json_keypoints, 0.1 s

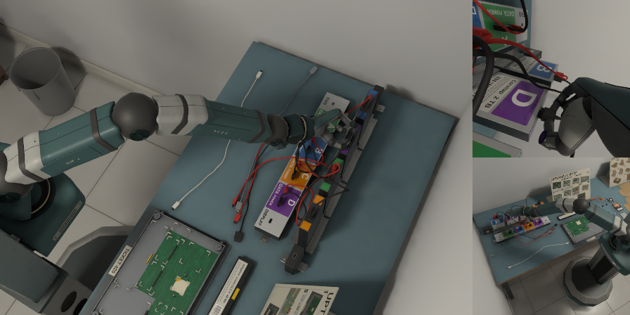R 607 -617 167, 5 -86 -50, 100 1 9, 8, tips 15 30 106, 18 63 108, 6 45 63. Base. Camera -86 -764 1431, 36 28 -89, 49 -87 -7
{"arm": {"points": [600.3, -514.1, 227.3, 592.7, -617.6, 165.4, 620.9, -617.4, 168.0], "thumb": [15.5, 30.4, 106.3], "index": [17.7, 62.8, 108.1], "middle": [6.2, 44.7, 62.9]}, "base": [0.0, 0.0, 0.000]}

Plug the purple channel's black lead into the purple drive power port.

{"arm": {"points": [600.4, -513.1, 217.8, 597.0, -616.6, 156.3, 616.9, -616.4, 158.1], "thumb": [21.5, 56.9, 90.7], "index": [23.7, 37.8, 90.6], "middle": [6.2, 44.8, 62.9]}, "base": [-0.1, 0.0, 0.000]}
